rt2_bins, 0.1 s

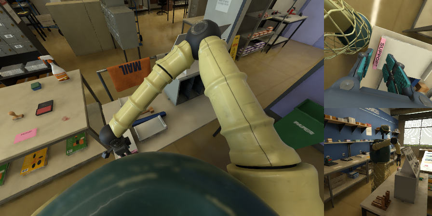R 294 240 116, 0 0 -100, 80 60 0, 38. Base. Head 8 51. Camera 125 10 765, 62 8 -78, 14 -99 0

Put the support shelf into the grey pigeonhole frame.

0 128 128 128 128 128 128 169 128 128 128 128 128
